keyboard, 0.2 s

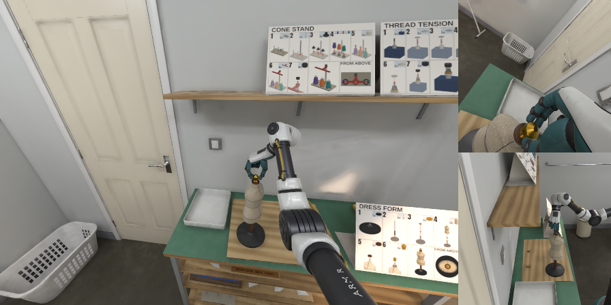R 118 393 558, 1 100 1, -95 1 31, 21, tips 15 29 125, 24 65 126, 6 64 125, -10 40 66, -21 39 59. Base. Camera 789, 0 44 90, 100 0 0

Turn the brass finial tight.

> e17 x15 thumb 0 3 -2 index 0 1 -1 middle 0 1 -1 ring 0 0 -1 little 0 1 -1
